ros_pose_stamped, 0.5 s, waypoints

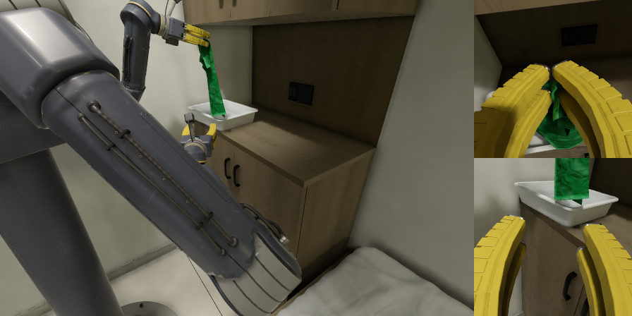R 479 -114 968, 82 57 3, 57 -82 0, 56. L 648 -7 1244, 90 -33 -29, -35 -94 0, 2. Camera -66 -660 1260, 71 52 -47, 58 -81 -2
right_pose: {position: {x: 0.4793, y: -0.1136, z: 0.9678}, orientation: {x: -0.664, y: -0.209, z: -0.685, w: 0.217}}
right_gripper: {position: 0.0559}
left_pose: {position: {x: 0.6484, y: -0.0072, z: 1.2438}, orientation: {x: 0.790, y: -0.141, z: 0.588, w: 0.106}}
left_gripper: {position: 0.0022}

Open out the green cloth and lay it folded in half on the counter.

right_pose: {position: {x: 0.4793, y: -0.1135, z: 0.9678}, orientation: {x: -0.664, y: -0.209, z: -0.685, w: 0.217}}
right_gripper: {position: 0.0548}
left_pose: {position: {x: 0.5956, y: -0.0413, z: 1.2620}, orientation: {x: 0.759, y: -0.144, z: 0.624, w: 0.120}}
left_gripper: {position: 0.0000}
